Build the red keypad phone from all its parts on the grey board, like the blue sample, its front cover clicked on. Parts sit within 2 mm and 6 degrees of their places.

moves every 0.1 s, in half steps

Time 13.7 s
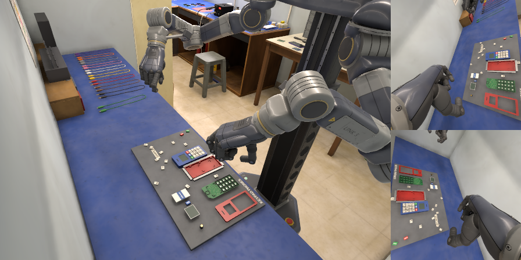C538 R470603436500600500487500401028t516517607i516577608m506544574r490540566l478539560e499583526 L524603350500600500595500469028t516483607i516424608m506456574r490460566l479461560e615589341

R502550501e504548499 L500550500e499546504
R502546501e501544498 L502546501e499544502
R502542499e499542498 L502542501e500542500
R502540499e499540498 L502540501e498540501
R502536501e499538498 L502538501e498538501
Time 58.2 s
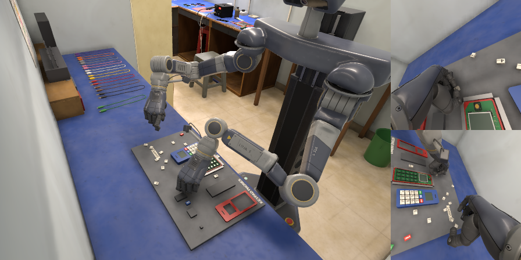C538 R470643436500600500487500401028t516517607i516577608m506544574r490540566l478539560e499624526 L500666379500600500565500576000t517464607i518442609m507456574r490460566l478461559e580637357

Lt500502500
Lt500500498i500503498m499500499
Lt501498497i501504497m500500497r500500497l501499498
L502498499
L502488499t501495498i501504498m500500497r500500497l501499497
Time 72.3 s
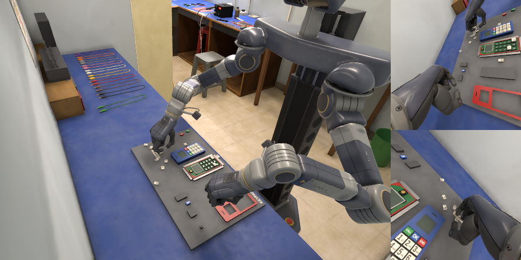C538 R474661421501600500431501428007t518531607i518563608m506543574r490540566l479539560e502637512 L524643350500600500595500470004t518467607i518439608m507456574r490460566l479461560e617626339

R464518512499494502500e506502513
R487520506e506506507
R501516502e505506503
Re504504499
R502502501500500500500
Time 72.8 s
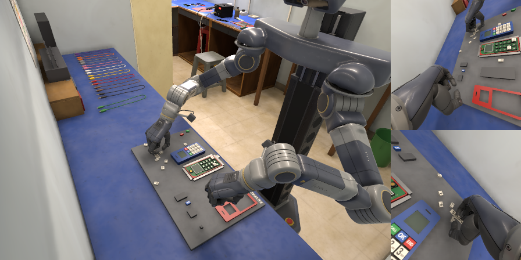C538 R470665422500600500432500427007t518531607i518563608m506543574r490540566l479539560e503638515 L524643350500600500595500470004t518467607i518439608m507456574r490460566l479461560e617626339

hold
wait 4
R502502499
R502506499
R502506501
R501504502
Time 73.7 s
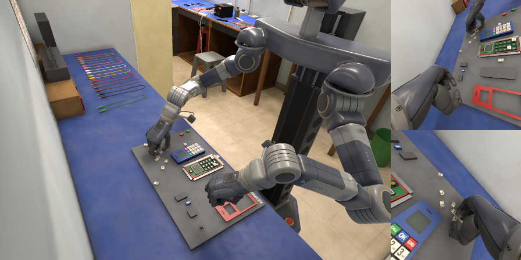C538 R471666422500600500432500427007t518531607i518563608m506543574r490540566l479539560e504638515 L524643350500600500595500470004t518467607i518439608m507456574r490460566l479461560e617626339

hold
hold
hold
Rt500505500i501494500
hold
Ri501494500
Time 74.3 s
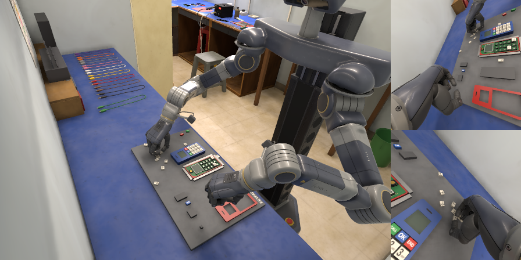C538 R470666422500600500432500427003t518534607i518560609m506543574r490540566l479539560e504639515 L524643350500600500595500470004t518467607i518439608m507456574r490460566l479461560e617626339

Rt500498499i500498499
R502500501t500501498i500496497m500500499r500500499l500500499
Rt500503497i501495496m500500497r500500497l500500497
R501494502i501496498l501500497
R501486502t500505498i501495498m500500497r500500497
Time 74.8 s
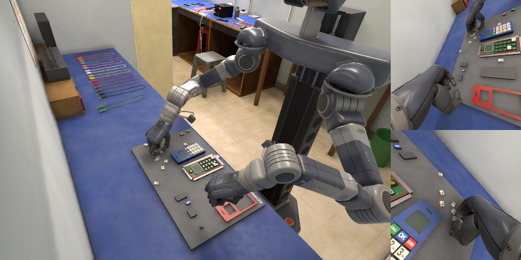C538 R470665422500600500432500427003t518533606i519559608m506543572r490540563l479539557e504638515 L524643350500600500595500470004t518467607i518439608m507456574r490460566l479461560e617626339

R502480501m500500497r500500497l501501497
R502476501m500500497
R512476499500492500500m500500497r500500497l500500498
R531482492500480500500m500500497r500501497l500500498
R556488485500464500500
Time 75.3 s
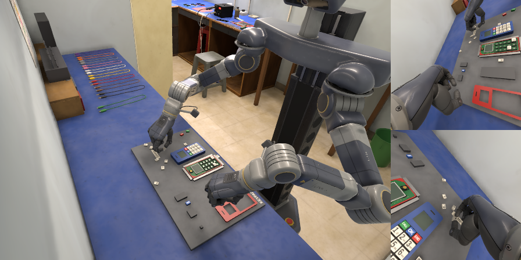C538 R475660420500600500440500420003t518533607i518558608m506543567r490540559l479540553e502636514 L524643350500600500595500470004t518467607i518439608m507456574r490460566l479461560e617626339

R583494477499446498500m500500497r500501498l500501498e497494503
R598498473499434498500e494492500
R602498472499432498500e491492490
R602498472499432496500m500501498r500501499l500501499e488492478
R602500472499430496500e483492469
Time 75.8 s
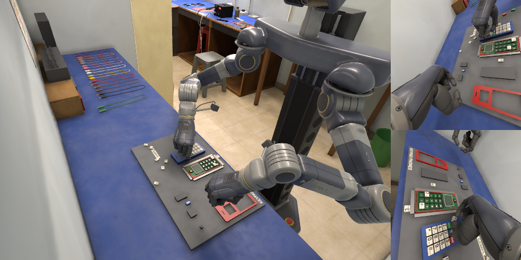C538 R502660413502600500498500400003t518533607i518558608m506544564r490541557l478541552e500635512 L524643350500600500595500470004t518467607i518439608m507456574r490460566l479461560e617626339

R604500471501430498500
R604500471501432498500t501505497m500501499r499501499
R589500476499440498500
R566504484499456498500
R541506491501474498500
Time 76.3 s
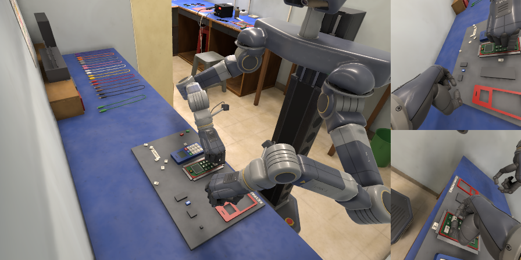C538 R525661406502600503550501413004t518533607i518558608m506545562r490542556l478541551e496632500 L524643350500600500595500470004t518467607i518439608m507456574r490460566l479461560e617626339

R516508498
R502508501
hold
hold
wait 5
R502498499
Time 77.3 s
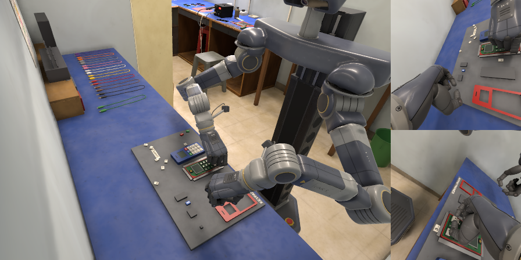C538 R526662406503600503551501414004t518533607i518559608m506545562r489542556l478541551e496633498 L524643350500600500595500470004t518467607i518439608m507456574r490460566l479461560e617626339

R504500499
R502502499
R502506501
R501508502
R501508502
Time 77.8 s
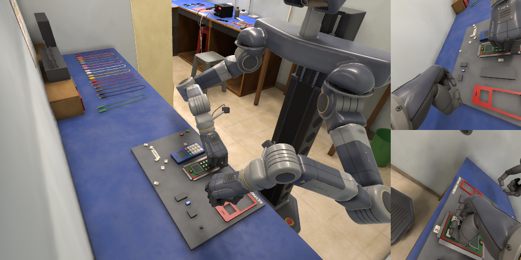C538 R526663406503600503551501414004t518533607i518559608m506545562r489542556l478541551e497634498 L524643350500600500595500470004t518467607i518439608m507456574r490460566l479461560e617626339

hold
R501502502
hold
hold
hold
Rt499502499i500497499
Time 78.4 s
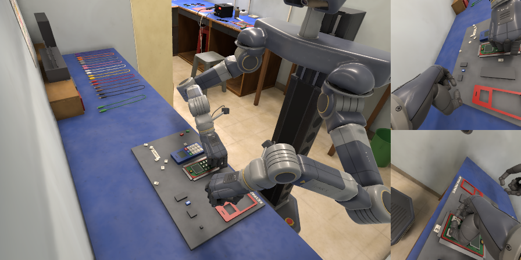C538 R526664406503600503551501414004t519533607i518558608m506545562r489542556l478541551e497634498 L524643350500600500595500470004t518467607i518439608m507456574r490460566l479461560e617626339

Rt500499500i500499500
Rt500498500i500502500
hold
Ri500503500m500499502r500499501l500499501
Rt500501500m500499506r501497503l500499504
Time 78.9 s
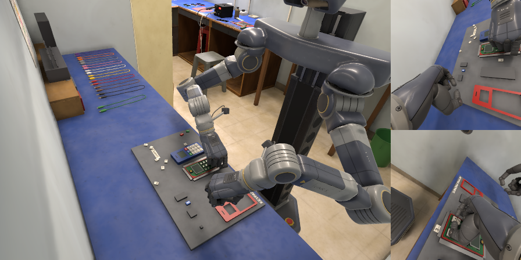C538 R526664406503600503551501414007t518531607i518560608m506545563r490542556l478541551e497634498 L524643350500600500595500470004t518467607i518439608m507456574r490460566l479461560e617626339

R502496501r500499506l500499503
R502488501m500500506r500499505l501499506e493488498
R493482504498508501500t499501500m500500506
R476482511498524501500i500500499r500500502l501499504
R453486519500546500500m500500503r500500502
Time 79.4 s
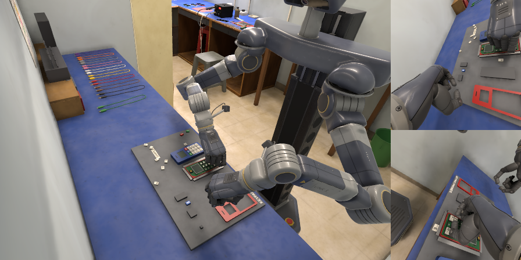C538 R524661407503600502544501410005t518533607i518561608m506544572r490540563l478539558e496633500 L524643350500600500595500470004t518467607i518439608m507456574r490460566l479461560e617626339

R431492527500568500500r500500502
R418496533499580502500m500500501r500500502
R416498534499584502500r500500502e522516542
R415498532501586502500e516512527
R415500532501586502500e515514508
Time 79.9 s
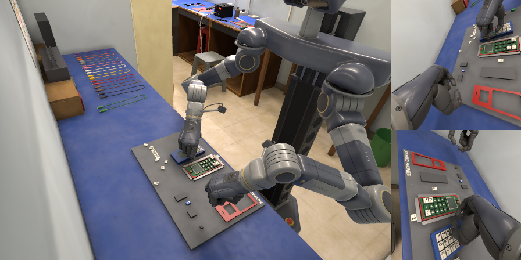C538 R502660414503600500471501404005t517533607i518561608m506544574r490540566l479539559e502637512 L524643350500600500595500470004t518467607i518439608m507456574r490460566l479461560e617626339

R415500532501586502500e509512495
R415500532502586501500e502508483
R415498532503586503500e496504470
R415498532503586503500e490498463
R415500532502586501500e484494457
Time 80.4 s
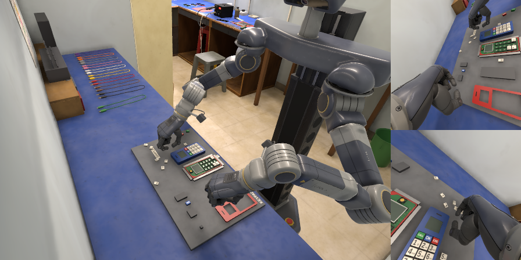C538 R478660423501600499410501456005t517533607i518561608m506544574r490540566l479539559e503639508 L524643350500600500595500470004t518467607i518439608m507456574r490460566l479461560e617626339

R415504530502586501500e480488450
R426510526502576501500e483488453
R446518521502556501500
R468520513502534501500
R489516505502514501500
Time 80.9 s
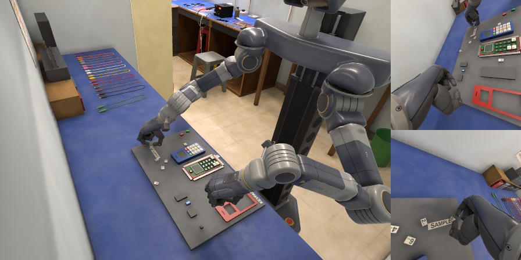C538 R460663429501600499401501515005t517533607i518561608m506544574r490540566l479539559e500638499 L524643350500600500595500470004t518467607i518439608m507456574r490460566l479461560e617626339

R499508502
R501504502
hold
hold
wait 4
R502502501500502500500
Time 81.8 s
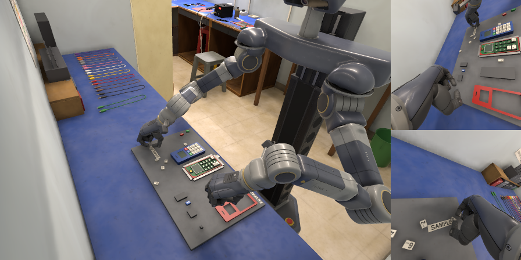C538 R460665429500600500401500516005t517533607i518561608m506544574r490540566l479539559e500638498 L524643350500600500595500470004t518467607i518439608m507456574r490460566l479461560e617626339

R504506501
R504506501498502501500
R502504501
hold
hold
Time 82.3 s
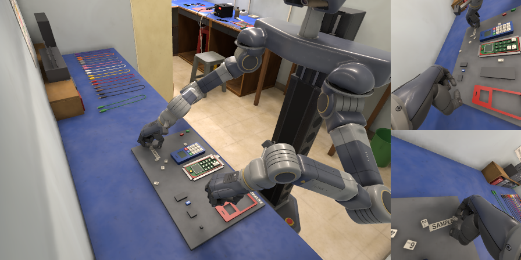C538 R460666429500600499402500517005t517533607i518561608m506544574r490540566l479539559e501639498 L524643350500600500595500470004t518467607i518439608m507456574r490460566l479461560e617626339

hold
Rt500505500i500495500
hold
Ri500495500
Rt500498500i500499500
Rt500500498i500498498r500501499
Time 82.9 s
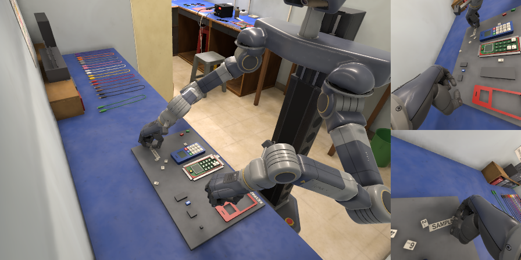C538 R460666429500600499402500517000t517536607i518558608m507544574r490540566l479539559e501639498 L524643350500600500595500470004t518467607i518439608m507456574r490460566l479461560e617626339

Rt501502497i501496497m500500497r500500497l500500498
R501494502t501504498i501495498l501500497
R502482501m500500497r500500497
R512474499500496500500m500500497r500500497l501501497
R529472494500490500500t500505497m500500497r500500497
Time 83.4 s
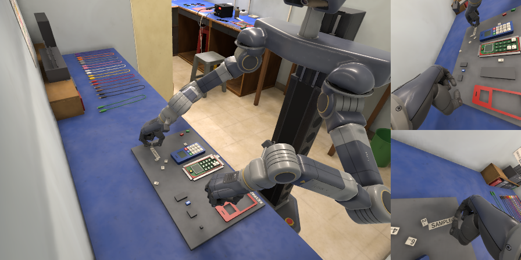C538 R461663429500600499401500516001t518535607i519556608m507544570r490540562l479539556e500638498 L524643350500600500595500470004t518467607i518439608m507456574r490460566l479461560e617626339

R553476488500484500500m500500497r500500497l500500498
R577486479498476501500m500500497r500501497l500500498e505506496
R594494474498470501500e508510498
R598498473499468498500t501505498m500500497r500501498l500501498e511512493
R596500473499468498500e511512487
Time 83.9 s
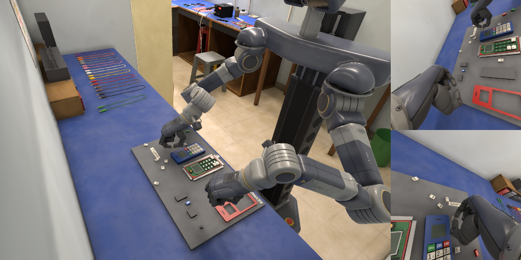C538 R485660422500600499401500490000t517535606i519556608m507544565r490541558l479540552e502640497 L524643350500600500595500470004t518467607i518439608m507456574r490460566l479461560e617626339

R596500473498468499500e510512483
R596500473498468499500m500501498r500501499l500501499e507508479
R596500473499468498500
R596500473499470498500
R596500473499470498500r499501499
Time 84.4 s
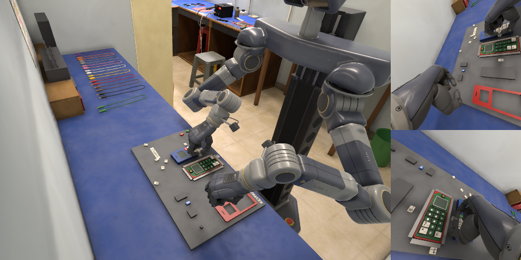C538 R512660414501600498408500461001t518535606i519556608m507545563r490542557l478541551e504643490 L524643350500600500595500470004t518467607i518439608m507456574r490460566l479461560e617626339

R583500477498472499500
R562504483498478499500e504500478
R537508490499488498500
R516508498
R502506501
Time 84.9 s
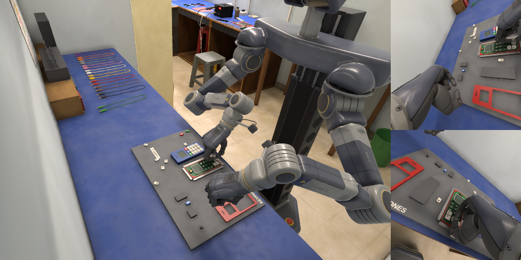C538 R524662411503600497414501449001t518535606i519556608m507545563r490542556l478541551e506644484 L524643350500600500595500470004t518467607i518439608m507456574r490460566l479461560e617626339

hold
R501500502
hold
R501500502
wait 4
R501500504
R501504504
R502506501
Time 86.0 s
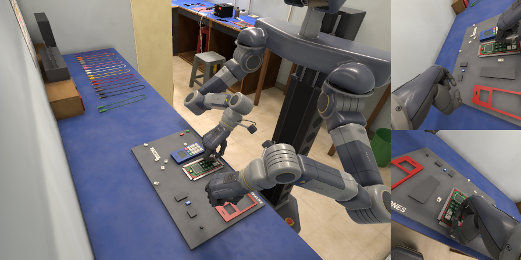C538 R524662411503600497414501449001t518535606i519556608m507545563r490542556l478541551e506644485 L524643350500600500595500470004t518467607i518439608m507456574r490460566l479461560e617626339

R502508501
R501508502
hold
hold
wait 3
Rt500502499i500498499
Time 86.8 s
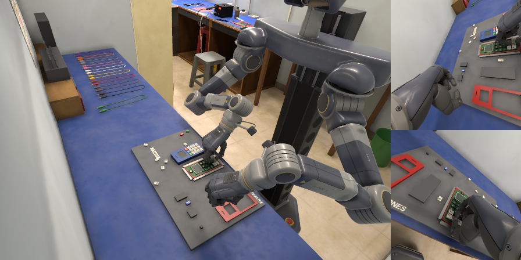C538 R524664411503600497414501449001t518535606i519556608m507545563r490542556l478541551e507645486 L524643350500600500595500470004t518467607i518439608m507456574r490460566l479461560e617626339

Rt500499500i500499500
Rt500498500i500502500
Rt500497500i500503500
Rt500497500i499506500m500499502r500499501l500499501
Rt500499500m500499505r501497503l500499504
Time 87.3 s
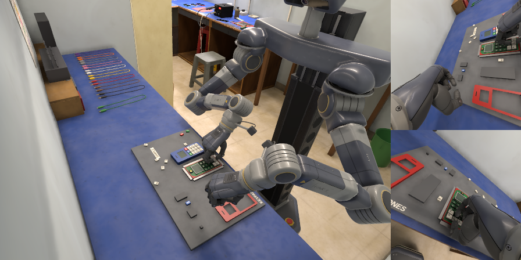C538 R524664411503600497414501449005t518532606i518560608m507545563r490542556l478541551e507645486 L524643350500600500595500470004t518467607i518439608m507456574r490460566l479461560e617626339

Rm500498507r500499506l500499503
Rm500499507r500499505l501499506
R501496502m500500506
R501488502r500500502l501499504
R496482501500490500500r500500502
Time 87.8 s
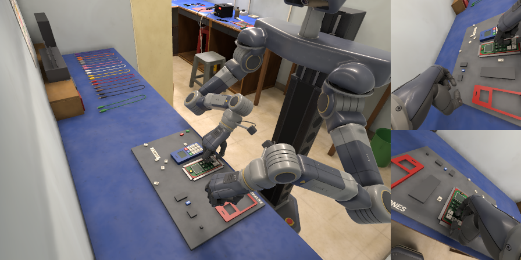C538 R524663411503600497414501449006t518532606i518562608m507543573r490540563l479539558e506645486 L524643350500600500595500470004t518467607i518439608m507456574r490460566l479461560e617626339

R484482500500474500500m500500501r500500502
R467486501500454500500r500500502e475478559
R451490501500432500500r500500502e472470587
R442496501501418502500e477464596
R440498500501414502500
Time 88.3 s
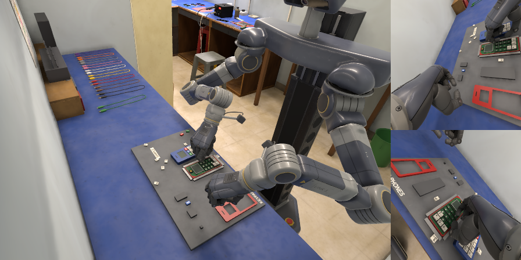C538 R513660410503600500450502414006t518532606i518562608m507543574r490540566l479539559e500638502 L524643350500600500595500470004t518467607i518439608m507456574r490460566l479461560e617626339

R440498500498416501500
R439498498498418499500
R441498498498418501500
R441498498496418501500
R442498499496418501500
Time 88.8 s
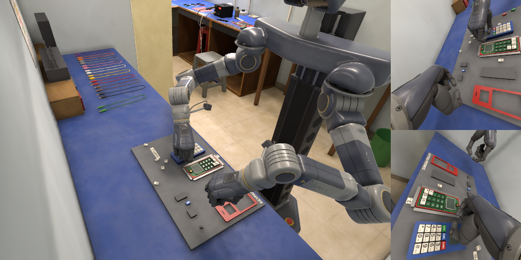C538 R497660410501600502526501403006t518532606i518562608m507543574r490540566l479539559e494627508 L524643350500600500595500470004t518467607i518439608m507456574r490460566l479461560e617626339

R442498499498416501500
R441500498498414501500
R441502498498414501500
R448504498498422501500
R460508499498440501500
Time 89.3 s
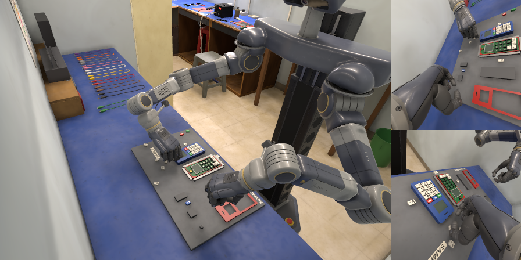C538 R481661409501600501587500450006t518532606i518563608m507543574r490540566l479539559e488617486 L524643350500600500595500470004t518467607i518439608m507456574r490460566l479461560e617626339

R473514501499462502500e500472446
R488520503499482502500
R497518505
R501512504
hold
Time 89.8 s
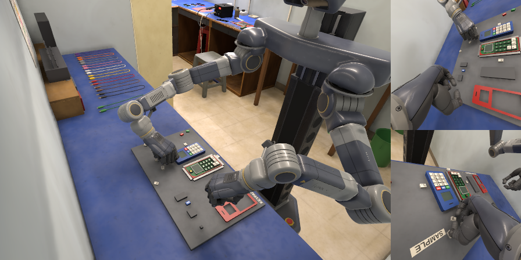C538 R477665409500600500594500467006t518532606i518563608m507543574r490540566l479539559e489614479 L524643350500600500595500470004t518467607i518439608m507456574r490460566l479461560e617626339

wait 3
R501498502
hold
hold
R504498499
R504500499500502500500
R504502501
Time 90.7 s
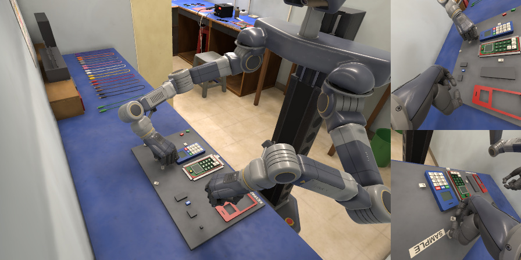C538 R477665408500600500594500466006t518532606i518563608m507543574r490540566l479539559e489614479 L524643350500600500595500470004t518467607i518439608m507456574r490460566l479461560e617626339

R503506503
R501506502
R501504502
hold
hold
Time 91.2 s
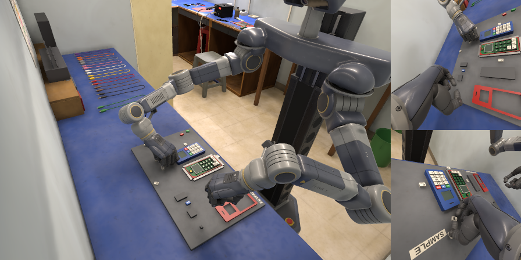C538 R477666408500600500594500466006t518532606i518563608m507543574r490540566l479539559e489615479 L524643350500600500595500470004t518467607i518439608m507456574r490460566l479461560e617626339

hold
Rt500505500i501495500
hold
Ri501495500
Ri501495500
Rt500497499i500498499
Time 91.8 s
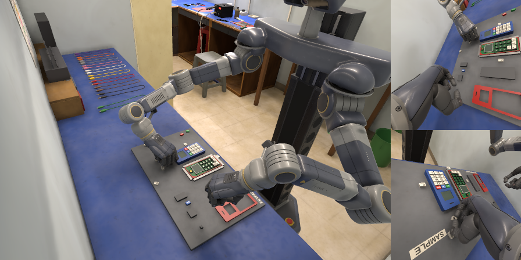C538 R477666408500600500594500466000t517536607i519557609m507543574r490540566l479539559e489615479 L524643350500600500595500470004t518467607i518439608m507456574r490460566l479461560e617626339

Rt500500498i500497498m500500499r500501498l500500499
Rt500503497i500497497m500500497r500500497l501500497
hold
R501494502t501505498i501496498m500500497r500500497
R501488502m500500497r500500497l501500497
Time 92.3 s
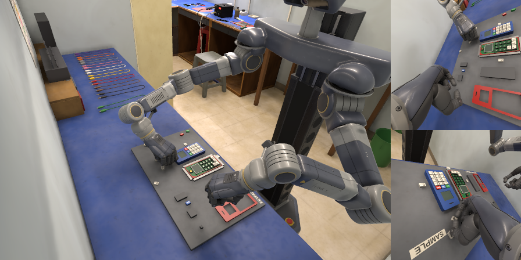C538 R477665408500600500594500466000t518535606i519557608m507543570r490540562l479539556e489615479 L524643350500600500595500470004t518467607i518439608m507456574r490460566l479461560e617626339

R502480501m500500497
R502474501m500500497r500500497
R507476502502508499500m500500497r500501497l500500498
R516484504502524499500
R528492505500546500500m500500497r500501498l500501498e498522561
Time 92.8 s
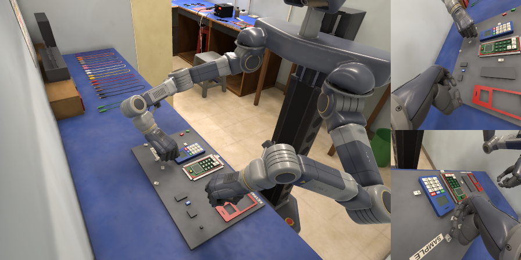C538 R480660408500600501589500454000t518535606i519556608m507543566r490541558l479539553e488615483 L524643350500600500595500470004t518467607i518439608m507456574r490460566l479461560e617626339

R541494505500568500500
R549496505502580499500
R551498505500586500500m500501499r499501499l500501499
R551498505499586498500e523530575
R553498504499584498500
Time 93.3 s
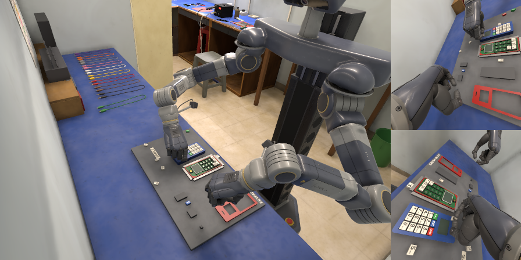C538 R492660409501600502531501405001t518535606i519556608m507544563r490542557l479541551e492624505 L524643350500600500595500470004t518467607i518439608m507456574r490460566l479461560e617626339

R553500504499584498500m500501499r500501499l500501499
R551498505499584498500
R551498505499582498500
R551498503499584498500
R551498503499586498500
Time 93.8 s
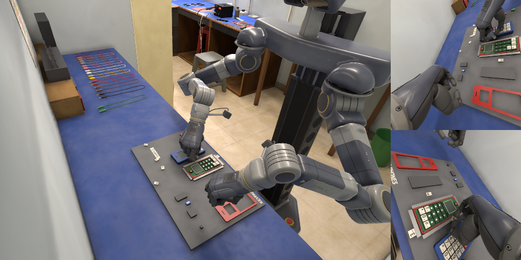C538 R507660410503600499454501411001t518535606i519556608m507545562r490542556l478542551e497632508 L524643350500600500595500470004t518467607i518439608m507456574r490460566l479461560e617626339

R551500503499586498500
R545502504499578498500e510524414
R535504505502558499500
R520508505502536501500
R509510502502518499500
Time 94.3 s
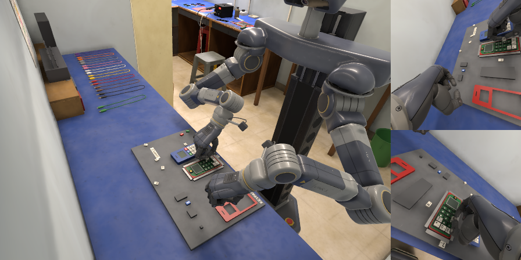C538 R516661411503600496415501448001t518535606i519556608m507545562r490542556l478542551e500639491 L524643350500600500595500470004t518467607i518439608m507456574r490460566l479461560e617626339

R502510501
hold
hold
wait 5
R501500504500504500500
R500502506500508500500
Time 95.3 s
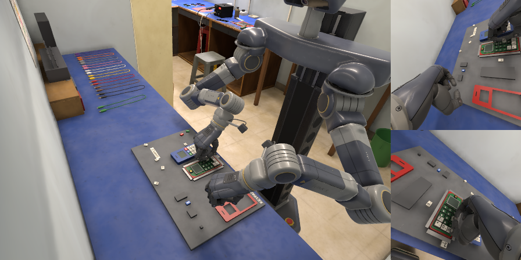C538 R516662411503600497414501449001t518535606i519556608m507545562r490542556l478542551e501639490 L524643350500600500595500470004t518467607i518439608m507456574r490460566l479461560e617626339

R501504504500506500500
R501506502
R501508502
R501508504
hold
